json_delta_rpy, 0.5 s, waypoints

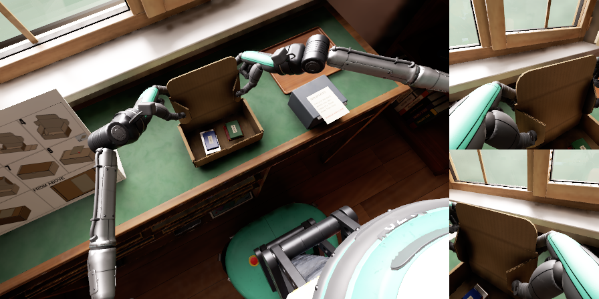R 534 -8 915, -2 63 -78, 99 14 8, 29, tips 14 24 125, 23 69 125, 6 69 125, -10 40 66, -22 39 59. L 544 151 918, -7 -63 -77, -97 21 -9, 29, tips 15 -25 125, 24 -68 125, 6 -69 125, -10 -40 66, -21 -39 60. Base. Camera 176 174 1476, 34 -12 -93, -45 -89 -5

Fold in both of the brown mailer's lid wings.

{"right": {"position": {"x": 0.2, "y": 0.2, "z": -0.2}, "rotation": {"roll": 0.0, "pitch": 0.0, "yaw": -0.1}, "grip": 0.24, "thumb": {"thumb_x": 1.1, "thumb_y": 1.0, "thumb_z": 0.3}, "index": {"index_x": 0.0, "index_y": 0.5, "index_z": 0.1}, "middle": {"middle_x": 0.8, "middle_y": -10.2, "middle_z": 0.8}, "ring": {"ring_x": 0.0, "ring_y": 0.0, "ring_z": 0.1}, "little": {"little_x": 0.4, "little_y": -0.1, "little_z": -0.7}}, "left": {"position": {"x": 0.2, "y": -0.2, "z": 0.5}, "rotation": {"roll": 0.0, "pitch": 0.0, "yaw": 0.1}, "grip": 0.22, "thumb": {"thumb_x": 0.0, "thumb_y": -2.3, "thumb_z": -0.2}, "index": {"index_x": 0.1, "index_y": 3.2, "index_z": -0.8}, "middle": {"middle_x": 0.0, "middle_y": 10.0, "middle_z": 0.1}, "little": {"little_x": 0.2, "little_y": 0.0, "little_z": 0.1}}, "base": {"forward": 0.1, "left": -0.1, "turn_left": 0.0}}
